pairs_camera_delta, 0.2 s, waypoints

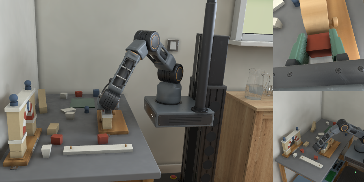R -142 69 1245, -17 18 97, 98 0 18, 40. Base. Camera 510, 5 -97 -25

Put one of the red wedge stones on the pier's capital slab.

position x=-1 y=+3 z=+3 rotation rx=-0.1 ry=+0.0 rz=+0.0 grip=-39 | base forward=+0 left=+0 turn_left=+0.0
